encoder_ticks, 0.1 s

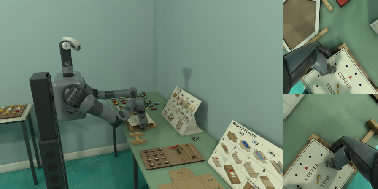R joints 50 -1 -56 64 39 -80 152, 576 165 45, 9 71 -70, 7 -70 -71, 28, tips 17 24 124, 26 69 125, 6 68 124, -15 70 121. L joints 23 42 -18 82 52 -85 104, 600 334 45, 8 -71 -70, -8 -71 70, 28, tips 17 -24 124, 26 -69 125, 6 -68 124, -15 -70 121. Torso joints 706. Base. Camera 93 -1359 830, 28 90 -32, 95 -30 -2
2619,2041,1413,2773,2496,1143,3779,28,17,24,124,26,69,125,6,68,124,-15,70,121,2307,2526,1845,2978,2645,1082,3228,28,17,-24,124,26,-69,125,6,-68,124,-15,-70,121,706,0,0,2048

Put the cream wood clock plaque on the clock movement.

2608,2057,1417,2791,2494,1138,3774,30,17,24,124,26,70,125,6,72,125,-15,70,121,2310,2530,1849,2958,2652,1087,3211,30,17,-24,124,26,-70,125,6,-72,125,-15,-70,121,706,0,0,2048
